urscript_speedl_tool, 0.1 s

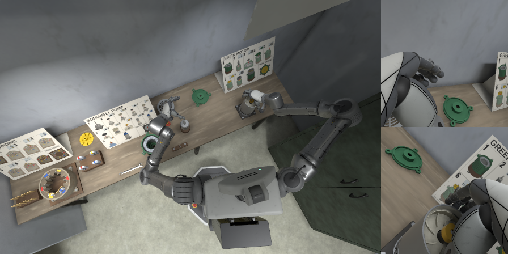R 394 1269 541, 1 100 0, -62 1 79, 104, tips 8 -15 130, 25 118 132, 7 118 132, -11 118 129. L -69 1145 455, 73 64 24, 32 0 -95, 104, tips 8 15 130, 25 -117 132, 7 -117 133, -12 -118 128. Base. Camera 1436, -1 96 28, 100 1 0

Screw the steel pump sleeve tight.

speedl(in_tool([0.000, -0.013, -0.004, 0.04, -0.05, -2.09]), a=5) # right
rq_move(0) # right
set_thumb([0.000, 0.000, 0.000]) # right
set_index([0.000, 0.000, 0.000]) # right
set_middle([0.000, 0.000, 0.000]) # right
set_ring([0.000, 0.000, 0.000]) # right
speedl(in_tool([0.000, 0.000, 0.000, 0.00, 0.00, 0.00]), a=5) # left
rq_move(0) # left
set_thumb([0.000, 0.000, 0.000]) # left
set_index([0.000, 0.000, 0.000]) # left
set_middle([0.000, 0.000, 0.000]) # left
set_ring([0.000, 0.000, 0.000]) # left
set_base([0.000, 0.000, 0.00])
